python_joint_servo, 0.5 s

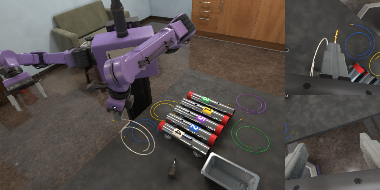R joints 100 111 109 123 93 86 -44, 411 -394 309, 58 41 -70, 57 -82 0, 94. L joints 127 6 61 64 117 97 -91, 536 -35 278, -8 -24 -97, -95 31 0, 0. Torso joints 694. Base. Camera 970 81 737, -76 -3 -65, 8 99 -13
right.servo_j([1.741, 1.934, 1.907, 2.152, 1.623, 1.505, -0.769])
right.gripper.move(0.094)
left.servo_j([2.217, 0.097, 1.059, 1.116, 2.048, 1.686, -1.597])
left.gripper.move(0.000)
torso.move(0.694)
base.move(0.000, 0.000, 0.000)

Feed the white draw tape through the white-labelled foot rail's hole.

right.servo_j([1.741, 1.933, 1.907, 2.152, 1.622, 1.505, -0.769])
left.servo_j([2.465, 0.371, 0.820, 1.513, 1.964, 1.628, -1.150])
